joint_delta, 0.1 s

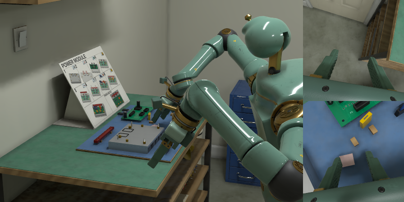R joints -17 119 20 129 -141 77 83, 519 -402 44, 44 -33 -84, -60 -80 0, 48. L joints 79 76 -31 126 -132 111 -4, 514 346 184, 53 -11 -84, -21 -98 0, 60. Torso joints 162. Camera 491 1568 702, 3 -96 -29, -100 -3 1

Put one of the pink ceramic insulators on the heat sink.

R476518524482512487507500
